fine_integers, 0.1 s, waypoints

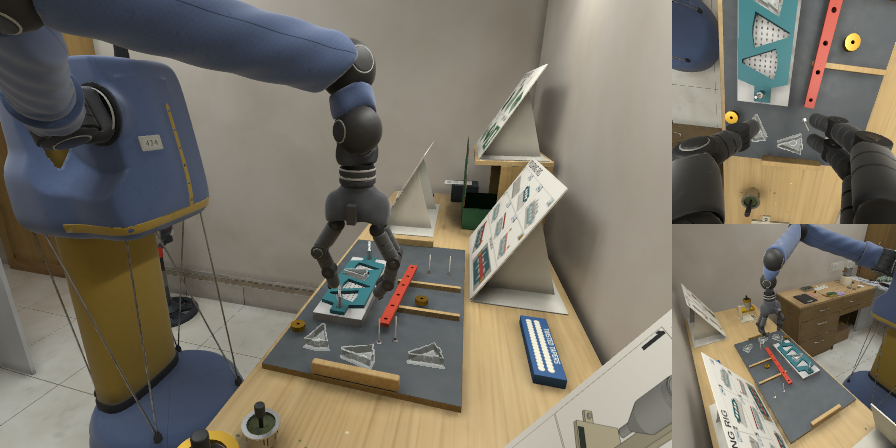R 825 -309 121, -1 2 -100, 100 6 -1, 63, tips 0 -44 177, 15 42 178, -15 42 178. Base. Camera 994 -902 428, -31 90 -31, 95 32 -2
82545,-30917,12055,-21376,-22779,-106,6336,0,-4361,17694,1517,4211,17815,-1517,4239,17803,0,0,0

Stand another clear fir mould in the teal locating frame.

83414,-33985,11633,-21306,-22969,-40,6347,0,-4384,17696,1517,4248,17820,-1517,4247,17796,-1,-3,3
